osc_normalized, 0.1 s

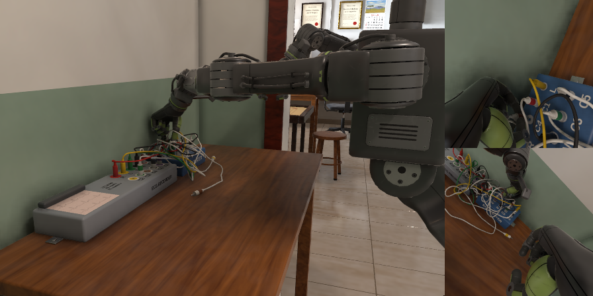R 373 -252 206, 1 0 -100, 97 25 1, 13, tips 17 27 106, 17 67 108, 6 43 74, -10 40 66, -21 39 60. L 662 -93 72, 8 17 -98, -89 45 0, 2, tips 18 -33 107, 19 -55 110, 7 -45 63, -10 -43 55, -22 -42 51. Base. Camera 33 881 333, 40 -89 -23, -91 -41 1

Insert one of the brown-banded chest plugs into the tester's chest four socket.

[0.000, 0.000, 0.000, 0.000, 0.000, 0.000, 0.74, 0.000, 0.000, 0.000, 0.000, 0.000, 0.000, 0.000, 0.000, 0.000, 0.000, 0.000, 0.000, 0.000, 0.000, 0.000, 0.000, 0.000, 0.000, 0.000, 0.000, 0.000, 1.00, 0.000, -0.013, -0.013, 0.001, 0.012, -0.013, 0.000, 0.000, 0.000, 0.000, 0.000, 0.000, 0.000, 0.000, 0.000, 0.000, 0.000, 0.000]
